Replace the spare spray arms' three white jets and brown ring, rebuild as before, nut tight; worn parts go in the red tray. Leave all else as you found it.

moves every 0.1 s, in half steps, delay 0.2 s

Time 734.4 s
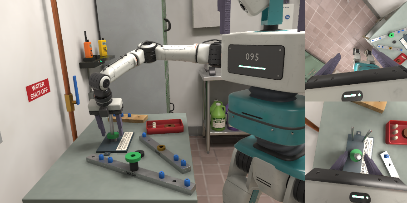C515 R452602504503594535599500490066e495521537 L548502372500600501428499570128e616464357

R507430447493494497500e497466478
R519450438487492497500
R548474457485490497500
R573490488483488498468
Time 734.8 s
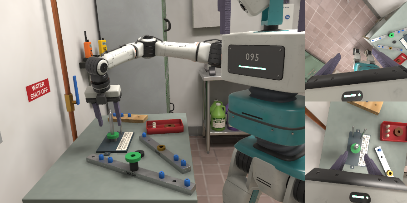C515 R453587495503595532600499493066e495515534 L548502372500600501428499570128e616464357

R584498520483486498500
R584504545483484498500
R562506568485482497500
R537508590489480496500
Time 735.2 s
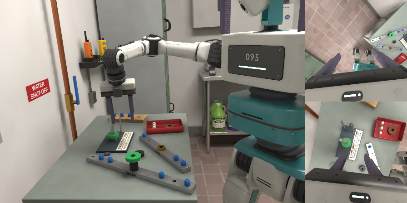C515 R468585494501598520600498504064e499514545 L548502372500600501428499570128e616465357

R518508600489480496500
R509508603489480496500
R500508602491480498500
R494510602493480497500
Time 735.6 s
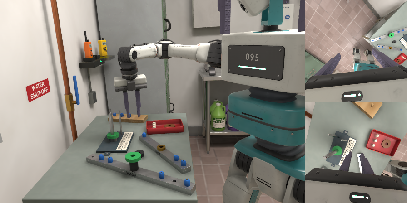C515 R476586513500599510598498519034e515521567 L548502372500600501428499570128e616465357

R490510603493482497500
R484508604496486499500
R480508601498488500500e540524516
R475508600498486500500e529520512
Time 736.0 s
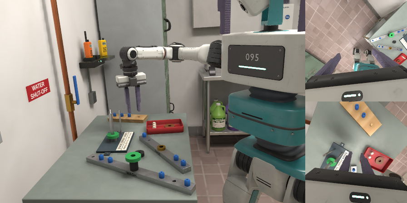C515 R474588536501600504595498533034e531527578 L548502372500600501428499570128e616465357

R473508598498486500500
R473510600500486500500
R472512594498488502500
R476514583498488502500
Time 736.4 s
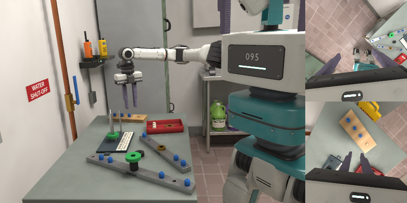C515 R469590558501600501591499542034e539531581 L548502372500600501428499570128e616464357

R486524556
R492532526
R495526507
R498516500
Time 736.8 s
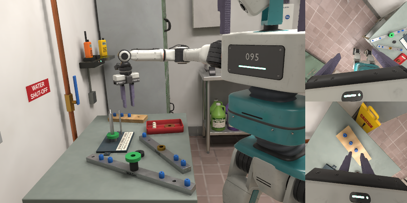C515 R465594574500600500588500548034e539531582 L548502372500600501428499570128e616464357

R500510498
R500506498500498500500
hold
hold
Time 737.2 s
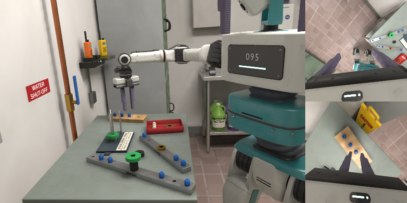C515 R464598574500600500588500548034e539530581 L548502372500600501428499570128e616464357

R500500500
hold
R500502500
R500516500
R498530500500502500500
R498536500
R498534500
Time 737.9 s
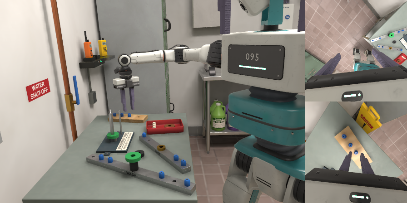C515 R464599574500600500587500549034e539530581 L548502372500600501428499570128e616464357

R500524500
R500510500
R500504500
hold
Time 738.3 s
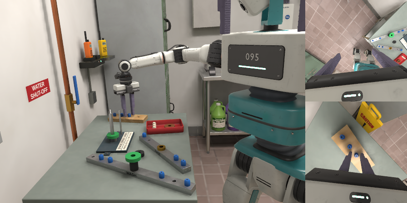C515 R464606574500600500588500548034e538530581 L548502372500600501428499570128e616464357

hold
R500498500500500500466
hold
R500500500
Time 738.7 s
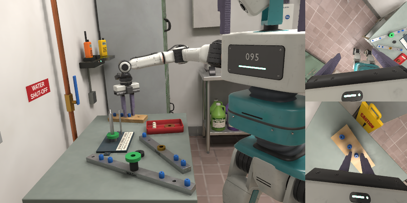C515 R464607574500600500588500548034e538530581 L548502372500600501428499570128e616464357

Re502508500
hold
hold
hold
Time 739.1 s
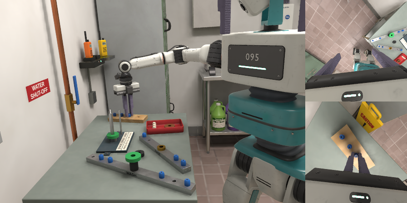C515 R464607574500600500588500548016e538531581 L548502372500600501428499570128e616464357

hold
R502484500500498500500
R503466493500496500500
R511454465500492500500
R522454434500488500500
